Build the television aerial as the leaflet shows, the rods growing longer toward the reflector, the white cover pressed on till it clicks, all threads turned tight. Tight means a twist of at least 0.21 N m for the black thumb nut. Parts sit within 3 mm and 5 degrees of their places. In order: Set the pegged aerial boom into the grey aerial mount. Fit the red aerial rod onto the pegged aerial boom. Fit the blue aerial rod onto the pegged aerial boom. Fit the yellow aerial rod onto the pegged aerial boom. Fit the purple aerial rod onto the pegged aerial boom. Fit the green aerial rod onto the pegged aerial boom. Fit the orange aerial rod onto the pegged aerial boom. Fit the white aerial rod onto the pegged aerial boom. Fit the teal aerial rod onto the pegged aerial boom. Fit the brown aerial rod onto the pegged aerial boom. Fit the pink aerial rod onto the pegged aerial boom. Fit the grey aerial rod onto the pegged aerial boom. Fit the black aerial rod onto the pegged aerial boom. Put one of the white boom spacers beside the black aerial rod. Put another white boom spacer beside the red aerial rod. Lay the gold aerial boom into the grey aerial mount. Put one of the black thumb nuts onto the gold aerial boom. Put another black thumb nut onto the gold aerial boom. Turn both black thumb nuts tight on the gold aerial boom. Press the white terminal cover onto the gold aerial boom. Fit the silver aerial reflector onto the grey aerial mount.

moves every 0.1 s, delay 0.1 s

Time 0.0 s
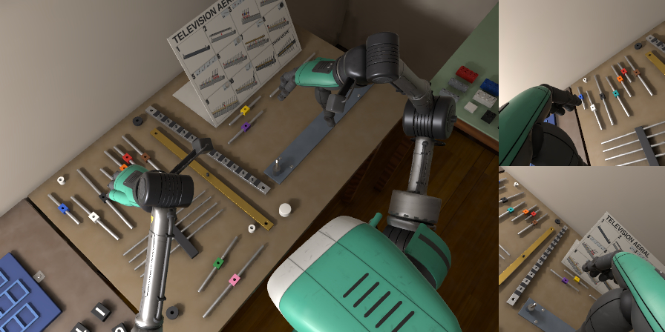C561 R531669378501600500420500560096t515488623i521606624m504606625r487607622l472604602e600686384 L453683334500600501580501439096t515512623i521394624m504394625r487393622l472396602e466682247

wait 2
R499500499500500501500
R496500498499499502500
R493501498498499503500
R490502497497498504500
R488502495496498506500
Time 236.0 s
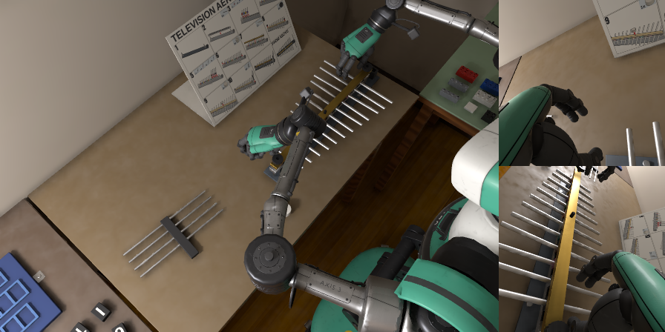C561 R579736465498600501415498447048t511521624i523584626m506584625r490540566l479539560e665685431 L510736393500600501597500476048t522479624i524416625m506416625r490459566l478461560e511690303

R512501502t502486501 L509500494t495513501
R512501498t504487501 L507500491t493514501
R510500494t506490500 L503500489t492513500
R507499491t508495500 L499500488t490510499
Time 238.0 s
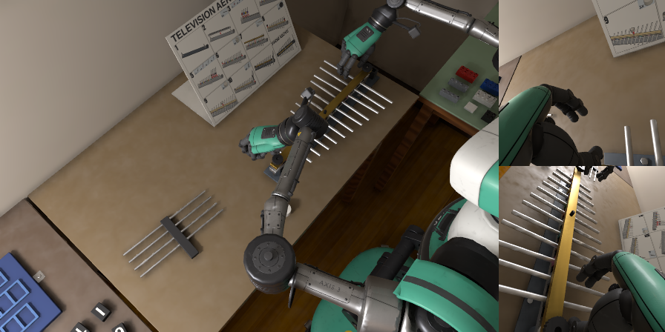C561 R580736466498600501415498447049t508520624i523584626m506584625r490540566l479539560e666685431 L511736392500600501597500476048t524479624i524416625m506416625r490459566l478461560e511691303

R511500494t504487500 L504500489t494514500
R507500491t507492500 L499500489t493509500
R503500490t506497500 L495500491t491505500
R499499490t508501501 L492500493t493500500
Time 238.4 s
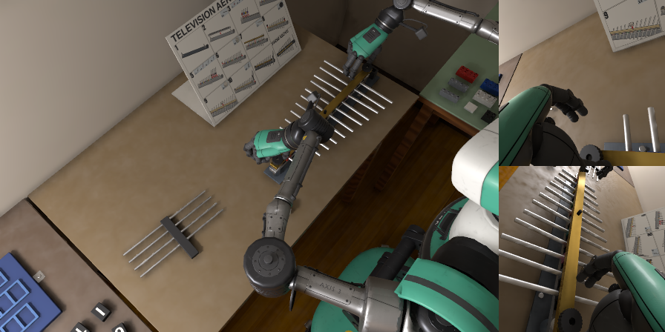C561 R584736465498600501415499447067t506502623i523584626m506584625r490540566l479539560e670684430 L514737389500600501597500476066t524497624i524416625m506416625r490459566l478461560e511691301

R496499490t509504501 L491500496t492495500
R493499491t511507501 L490499498t492491500
R490499493t509511501 L488499501t492488500
R487500496t504513500 L488499505t495486500
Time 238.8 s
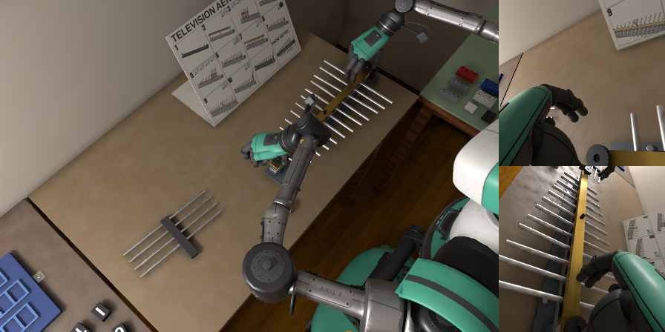C561 R584736463498600501415499447071t513498624i523584626m506584625r490540566l479539560e671684429 L512737388500600501597500475072t518503624i524416625m506416625r490459566l478461560e510691299

R487500500t499514500 L489500508t500484500
R488500505t497514500 L494499511t506484500
R491500509t492512500 L499499513t511485501
R496501512t489506500 L505499513t512490501
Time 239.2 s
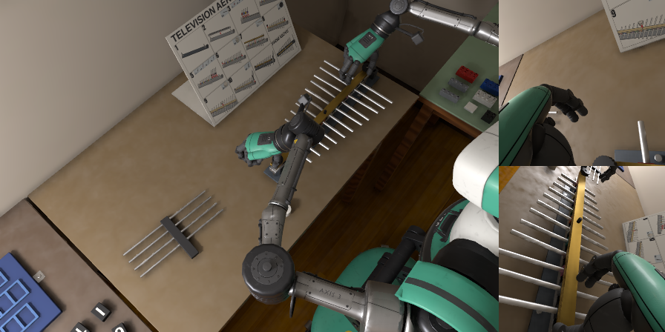C561 R580736461498600500415499448059t527511624i523584626m506584625r490540566l479539560e668685430 L508737388500600501597500476061t504492623i524416625m506416625r490459566l478461560e510691299

R501501512t488500501 L508500510t512497501
R505501511t489495501 L511501506t512504501
R508501509t491490501 L512501502t510509501
R511502506t494486501 L512501498t507513502
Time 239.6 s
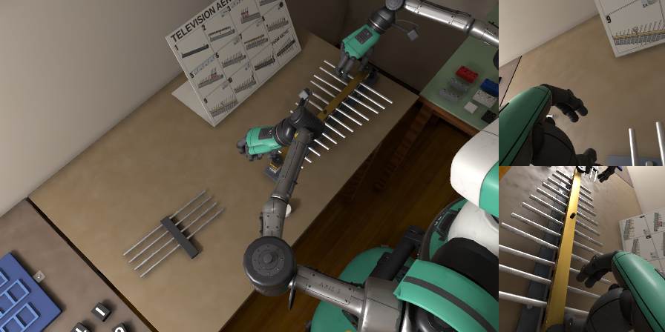C561 R578736465498600501415499447046t516523624i523584626m506584625r490540566l479539560e665685431 L509736392500600501597500476045t515476623i524416625m506416625r490459566l478461560e511691302

R512502503t498484500 L510501494t502516502e499498498
R513501499t501483500 L508501492t497518501
R513500496t503486500 L507501490t495517500
R518499501t506490500 L515500489t494513500
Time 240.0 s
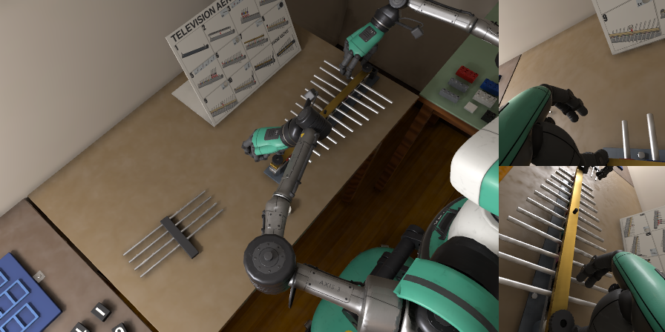C561 R582736467498600501415499447058t505511623i523584626m506584625r490540566l479539560e667685430 L513737391500600501597500476055t527486624i524416625m506416625r490459566l478461560e511691302

R522499509t508496501 L522499489t492508500
R517499510t507503501 L519499494t492498500
Rt504506501 Lt494493500
Rt502506500
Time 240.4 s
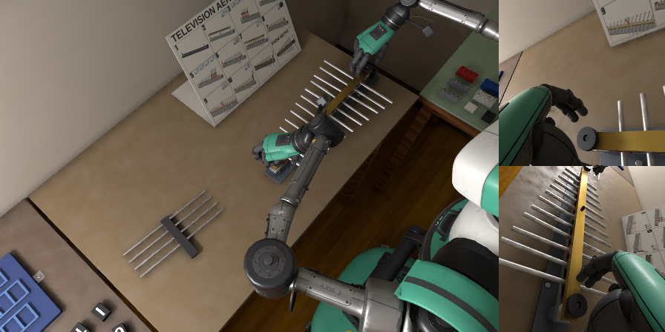C561 R590736468498600501415498447066t513503624i523584626m506584625r490540566l479539560e671685429 L520737387500600502597501476067t518498624i524416625m506416625r490459566l478461560e511692301

hold
Rt500502500 Lt500498500
Rt500501500
R499500499 L498499500
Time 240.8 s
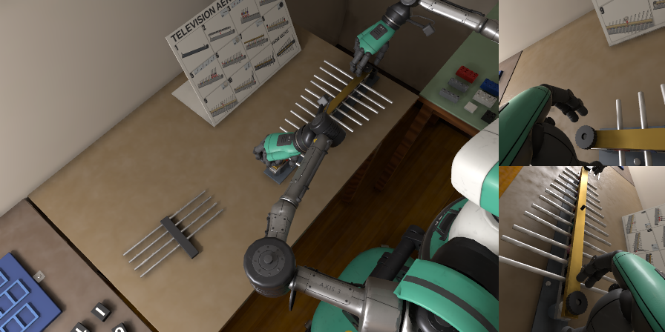C561 R590736469498600501415499447060t515509624i523584626m506584625r490540566l479539560e671685429 L520737387500600501597500476060t515491624i524416625m506416625r490459566l478461560e511692302

R491500493 L488500501
R483501486 L479500502
R485500485 L480501500
R492500489 L486500498
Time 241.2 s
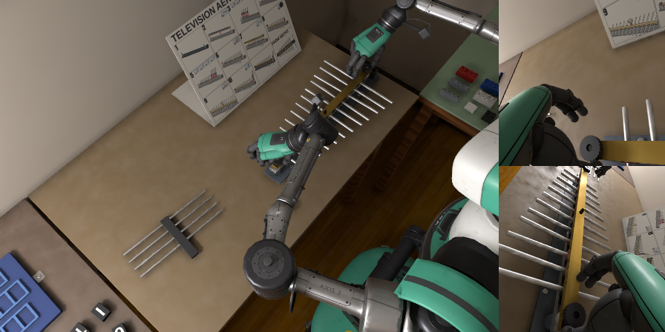C561 R585737465498600501415499447063t514506624i523584626m506584625r490540566l479539560e670685429 L515737388500600501597500476063t515494624i524416625m506416625r490459566l478461560e511692301

R495499491 L489500497t500494500
R494500490t502509501 L489500497t499491500
R491500491t502511501 L487501499t499488500
R489500494t501514501 L486501502t500486500
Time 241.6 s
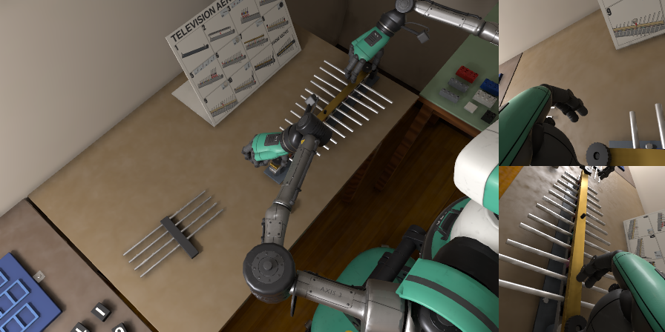C561 R585737463498600501415499448069t515501624i523584626m506584625r490540566l479539560e671685429 L512737387500600501597500475068t514499624i524416625m506416625r490459566l478461560e510692299

R487499498t499516500e492497502 L488500506t504485501e501496503
R487500502t495517500 L492500510t508485501e502495506
R489500507t493514499 L497500512t512486501
R494501511t491506499 L501501512t512491500
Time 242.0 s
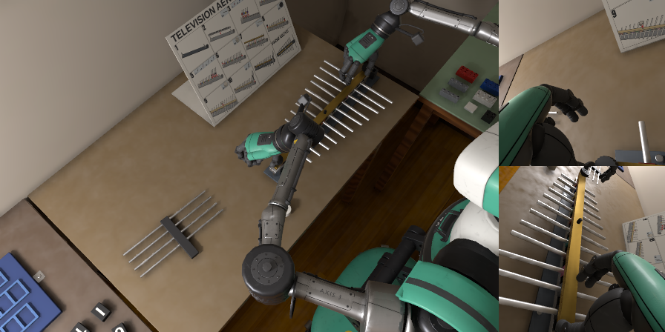C561 R580736460498600501415499448057t524513624i523584626m506584625r490540566l479539560e669684430 L508737388500600501597500475059t507490624i524416625m506416625r490459566l478461560e510691299

R498501512t493500500 L506500511t514496500
R502501510t494496500 L509500508t510502500
R505500508t495492501 L511499504t505507501
R508500507t498489501 L511500501t501509501
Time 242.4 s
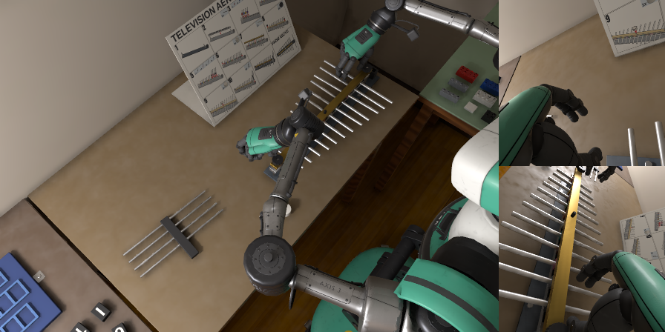C561 R579736465498600501415499447047t512522623i523584626m506584625r490540566l479539560e665685431 L509737392500600501597500476048t521479623i524416625m506416625r490459566l478461560e511691302

R510500504t500487501 L509500497t498511501
R512501502t502485501 L509500493t496512501
R512501498t504486500 L507500490t494513501
R513500496t507488500 L506500489t492512500
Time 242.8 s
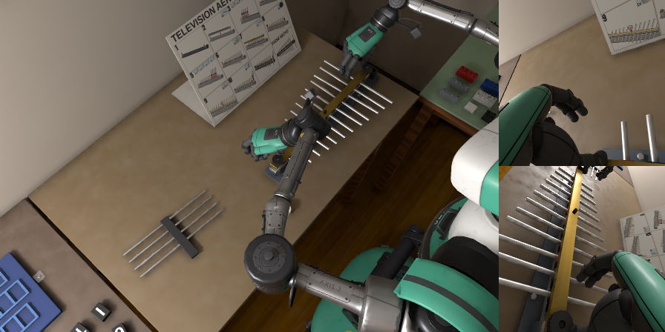C561 R582737467498600501415499447057t506512624i523584626m506584625r490540566l479539560e666685430 L513737392500600501597500476055t525486625i524416625m506416625r490459566l478461560e511691303

R518499501t509493500 L514500488t491509499
R522498508t510498500 L522500489t490505499
R518499508t504503501 L518499493t493499500
R508500504t501506501 L508499498t498496500
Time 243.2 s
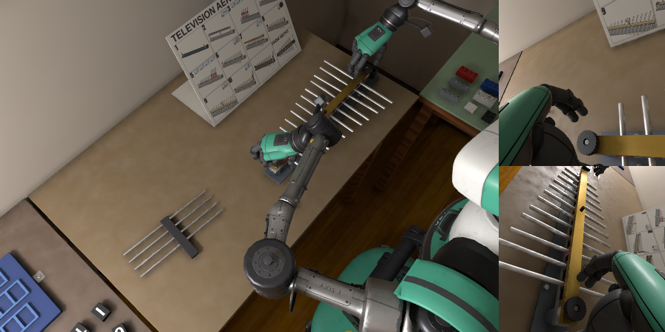C561 R589736468498600501415499447066t516503624i523585626m506584625r490540566l479539560e671685429 L519737387500600502597500476065t516496624i524416625m506416625r490459566l478461560e511692301

Rt499506501 Lt500495500
Lt501496500
hold
hold
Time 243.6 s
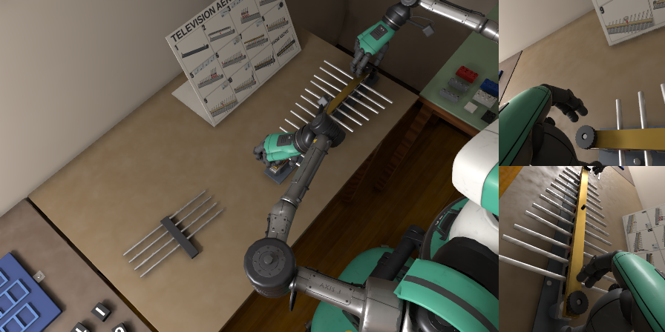C561 R590737469498600501415499447060t516509625i523585626m506584625r490540566l479539560e672685429 L520737387500600501597500476061t514492624i524416625m506416625r490459566l478461560e511692301

R491499493 L489500502
R483499486 L478500503
R484500485 L478500500e497495494
R491500489 L486500497
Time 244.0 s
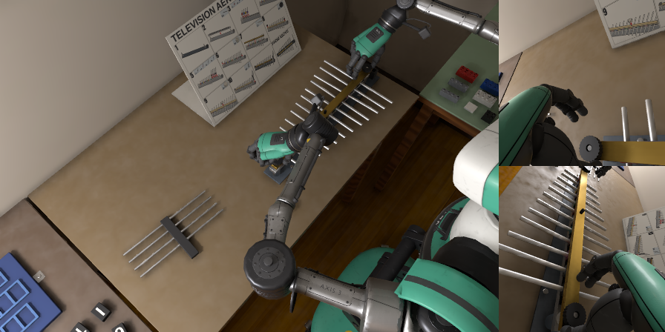C561 R586737465498600501415499447062t515507625i523585626m506584625r490540566l479539560e671685429 L515737388500600501597500476063t515494624i524416625m506416625r490459566l478461560e511692301

R495499491t500505500 L490499496t500494500
R494499490t501508500 L489500497t499491500
R492499492t501511500 L487500499t499488500
R489499494t500513500 L486500502t499486500
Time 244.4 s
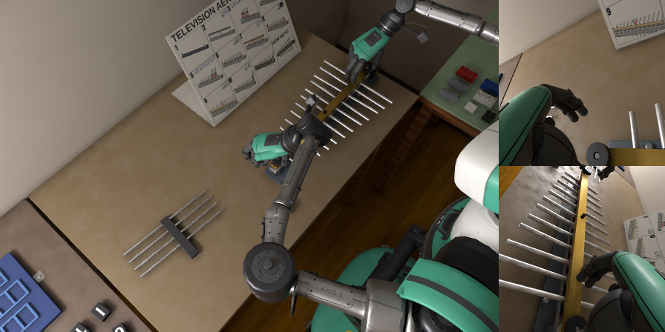C561 R585737462498600501415499447069t516500624i523585626m506584625r490540566l479539560e671685429 L512737387500600501597500475069t515500624i524416625m506416625r490459566l478461560e510691299

R487500498t499515500e493497502 L487500506t502483500
R486500502t495516499 L490500509t506483501
R488499507t493515499 L496500512t510485501
R492500510t491509499 L501500513t512490501
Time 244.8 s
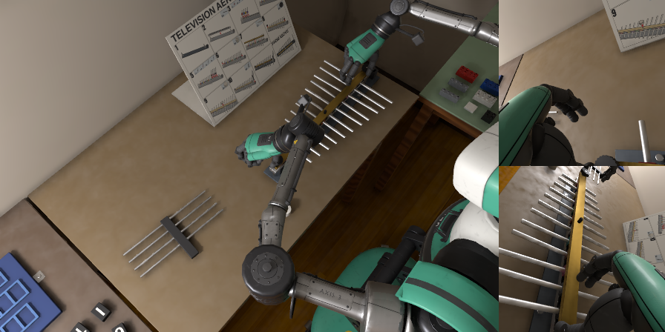C561 R580736460498600500415499448055t523514624i523585626m506584625r490540566l479539560e669685430 L508737388500600501597500475056t508487624i524416625m506416625r490459566l478461560e510691299

R498501511t492502500 L507500511t511497500
R502500510t493497501 L509499507t508503500
R505499508t494493501 L510499503t504506500
R507500507t498490501 L510500500t501509501
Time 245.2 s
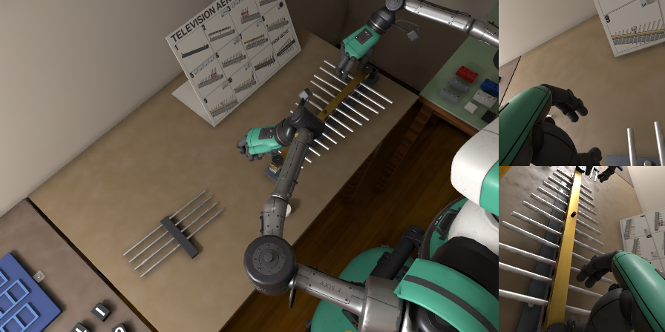C561 R579736464498600501415499447048t513522623i523585626m506584625r490540566l479539560e665685431 L509737392500600501597500476047t519478624i524416625m506416625r490459566l478461560e511691302

R510501504t500488501 L509500497t498511501
R512501502t502486501 L509500494t495513501
R512500498t503486501 L507500490t493514501
R512500496t506489500 L506500488t491514500
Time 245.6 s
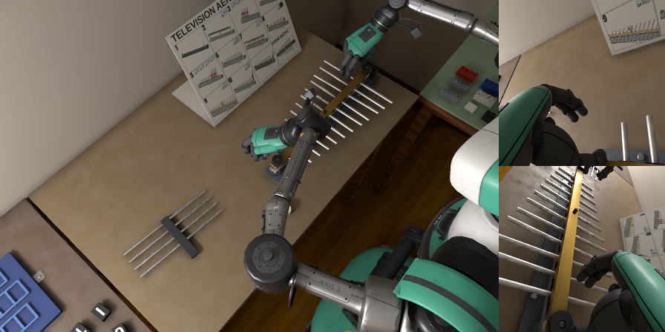C561 R582737467498600501415499447057t507512624i523585626m506584625r490540566l479539560e667685430 L513737392500600502597500476053t524484624i524416625m506416625r490459566l478461560e511691303

R517499500t508493500 L514500487t490512499e498499495
R522499507t510498500 L522500488t488508499e500499499
R518499508t504503500 L518500493t492501499
R508500505t501505500 L508500498t498495500
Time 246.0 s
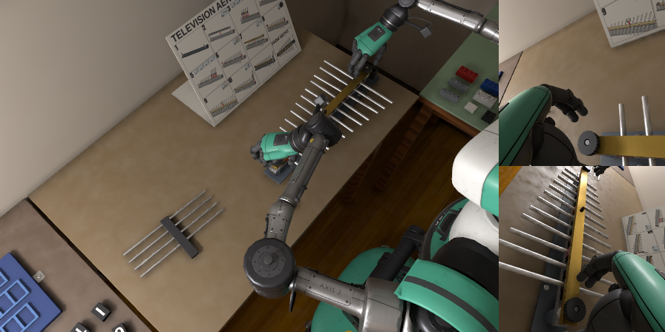C561 R589736468498600501415499447066t515504624i523585626m506584625r490540566l479539560e671685429 L519737387500600502597501476067t514498624i524416625m506416625r490459566l478461560e511691301

Rt499505500 Lt501494500
L500500500t502495501
hold
Lt501499500
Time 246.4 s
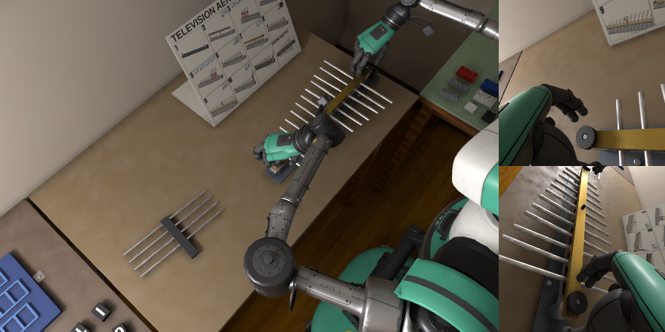C561 R590737469498600501415498447061t515509624i523585626m506584625r490540566l479539560e671685429 L520737387500600501597500476061t514492624i524416625m506416625r490459566l478461560e511692301

hold
L501500500
hold
R500499499
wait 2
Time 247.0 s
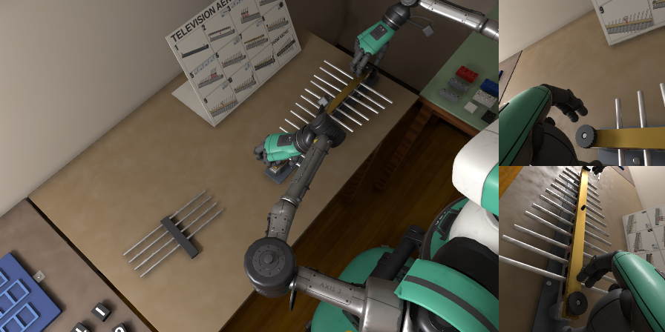C561 R590737469498600501415499447060t515509624i523585626m506584625r490540566l479539560e671685429 L520737387500600501597500476060t515491624i524416625m506416625r490459566l478461560e511692302

hold
R500500500t500505500i500496500m500495500 Lt500494500i500505500m500505500
hold
Rt500505500i500496500m500495500 Li500505500m500505500
Rt500504500i500495500m500495500 Lt500496500i500505500m500505500
